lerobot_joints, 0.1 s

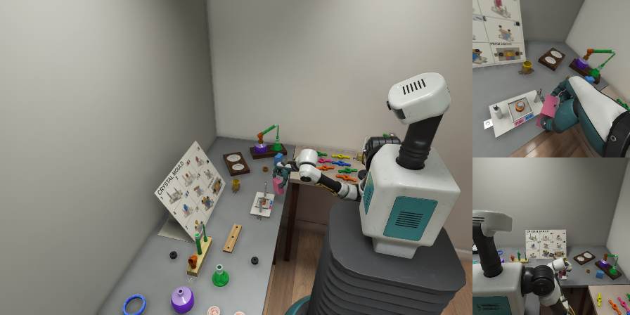R joints -7 20 136 -6 -93 64, 381 -329 133, 24 15 -96, 63 -78 4, 32, tips 14 14 124, 15 77 125, 6 45 63, -10 43 56, -22 42 51. Torso joints 361. Base. Camera 287 700 974, 23 -79 -56, -97 -26 -3
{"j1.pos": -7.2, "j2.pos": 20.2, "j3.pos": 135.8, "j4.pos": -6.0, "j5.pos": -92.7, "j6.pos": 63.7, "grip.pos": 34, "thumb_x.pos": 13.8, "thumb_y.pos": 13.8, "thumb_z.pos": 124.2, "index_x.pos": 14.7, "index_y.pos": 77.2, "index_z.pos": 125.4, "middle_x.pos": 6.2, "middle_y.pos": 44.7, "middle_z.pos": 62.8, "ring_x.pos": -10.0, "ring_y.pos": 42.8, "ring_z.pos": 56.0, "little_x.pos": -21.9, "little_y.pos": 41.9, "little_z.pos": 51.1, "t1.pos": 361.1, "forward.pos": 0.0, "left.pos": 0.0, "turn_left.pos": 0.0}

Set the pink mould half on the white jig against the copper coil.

{"j1.pos": -10.0, "j2.pos": 25.9, "j3.pos": 135.8, "j4.pos": 2.3, "j5.pos": -83.3, "j6.pos": 60.5, "grip.pos": 17, "thumb_x.pos": 14.9, "thumb_y.pos": 29.7, "thumb_z.pos": 122.3, "index_x.pos": 16.2, "index_y.pos": 62.2, "index_z.pos": 123.2, "middle_x.pos": 6.2, "middle_y.pos": 44.8, "middle_z.pos": 62.7, "ring_x.pos": -10.1, "ring_y.pos": 43.0, "ring_z.pos": 55.8, "little_x.pos": -21.6, "little_y.pos": 41.9, "little_z.pos": 51.2, "t1.pos": 361.1, "forward.pos": 0.0, "left.pos": 0.2, "turn_left.pos": 0.0}
